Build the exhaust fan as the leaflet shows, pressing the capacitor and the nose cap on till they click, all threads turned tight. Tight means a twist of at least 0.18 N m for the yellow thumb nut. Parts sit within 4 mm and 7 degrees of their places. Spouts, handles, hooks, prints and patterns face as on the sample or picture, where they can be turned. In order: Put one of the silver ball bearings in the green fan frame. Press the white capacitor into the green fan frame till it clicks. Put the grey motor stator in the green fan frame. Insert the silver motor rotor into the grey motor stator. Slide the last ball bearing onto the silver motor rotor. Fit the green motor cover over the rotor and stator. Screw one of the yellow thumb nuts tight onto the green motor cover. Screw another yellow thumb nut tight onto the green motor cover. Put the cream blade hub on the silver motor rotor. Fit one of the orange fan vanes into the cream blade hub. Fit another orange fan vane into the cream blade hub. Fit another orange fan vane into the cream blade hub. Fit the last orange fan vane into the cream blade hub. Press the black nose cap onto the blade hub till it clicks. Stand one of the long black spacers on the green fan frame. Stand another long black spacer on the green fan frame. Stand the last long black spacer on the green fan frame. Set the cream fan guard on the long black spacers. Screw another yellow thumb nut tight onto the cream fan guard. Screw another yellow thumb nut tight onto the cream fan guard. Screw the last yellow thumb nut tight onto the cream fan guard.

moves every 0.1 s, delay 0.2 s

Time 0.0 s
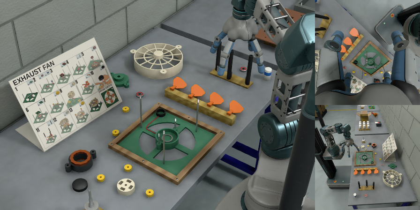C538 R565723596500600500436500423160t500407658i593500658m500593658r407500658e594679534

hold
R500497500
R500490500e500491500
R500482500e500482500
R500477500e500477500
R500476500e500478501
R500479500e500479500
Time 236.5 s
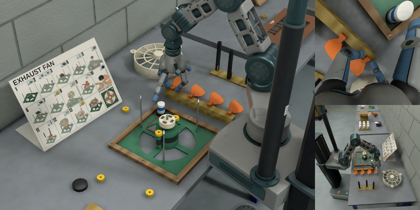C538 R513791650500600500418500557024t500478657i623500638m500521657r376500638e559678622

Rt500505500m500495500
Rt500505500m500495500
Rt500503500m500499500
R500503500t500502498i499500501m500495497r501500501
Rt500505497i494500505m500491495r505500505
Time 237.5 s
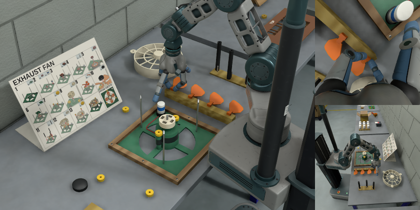C538 R513791650500600500418500557011t500485657i617500644m500515657r382500643e559677622

R496475475500482500500i493500505r507500505
R494472461500471500500i493500504r507500505
R493473452500465500500i493500504r507500504
R492476450500463499500i492500504r504500502
R492478449499462499500i493500504
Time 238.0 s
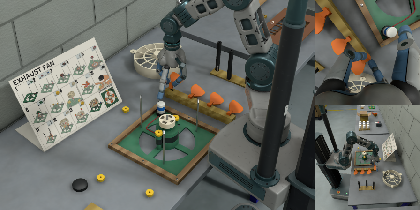C538 R512779640500600500406499534011t500485657i607500651m500515657r392500651e565672614

R492479448499462499500i494500503r503500502
R492479448500462500500r504500502
R492479449500462500500
R492479449499462499500
R492481450499463499500r502500501
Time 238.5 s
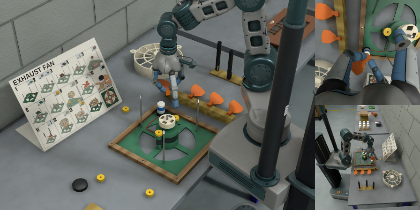C538 R507765610499600501409500459011t500485657i598500655m500515657r399500654e572667603

R492491455499467500500
R494502462500472500500
R496515476500482500500
R498523488499491500500
R500517497
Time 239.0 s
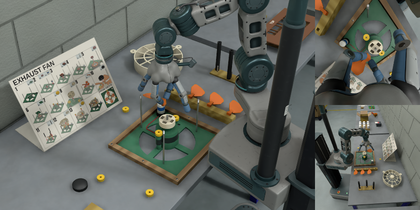C538 R504760588500600500445500417011t500485657i598500656m500515657r401500656e569667599

hold
hold
R500500500
hold
hold
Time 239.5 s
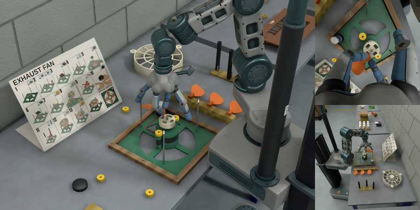C538 R503766585500600500452500412011t500485657i598500656m500515657r401500656e566667598

hold
R499504501
R499508501500501500500
R499510500
R500508500
R500505500
hold
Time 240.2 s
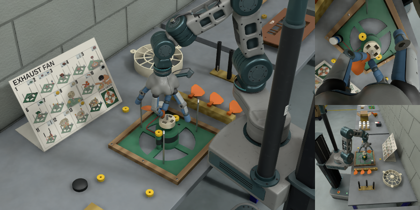C538 R503769585500600500451500413011t500485657i598500656m500515657r401500656e564668598

hold
hold
R501503500
R501506500
R501508500
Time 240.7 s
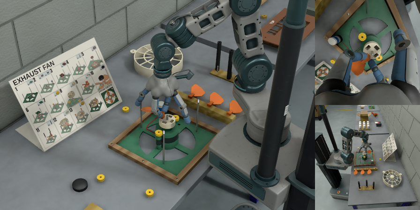C538 R503770585500600500451500413011t500485656i598500656m500515657r401500656e563668598

R501508500
hold
R500502500
hold
hold
